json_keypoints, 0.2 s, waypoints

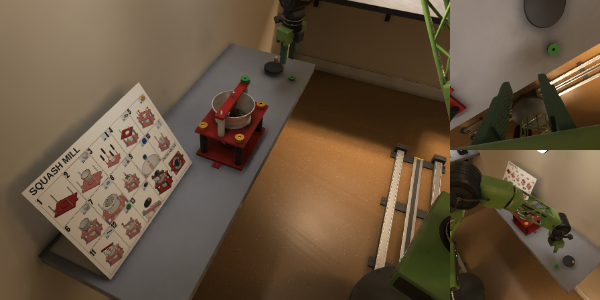R 832 -195 127, -1 1 -100, -7 -100 -1, 40. Base. Camera 247 839 855, 45 -53 -72, -76 -66 1
{"arm": {"points": [832.8, -195.4, 247.1, 834.4, -165.0, 127.2, 830.1, -224.5, 126.9]}, "base": [0.0, 0.0, 0.000]}

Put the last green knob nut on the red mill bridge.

{"arm": {"points": [834.7, -230.2, 210.2, 828.9, -201.3, 90.2, 840.6, -259.7, 90.3]}, "base": [0.1, -0.5, 0.000]}
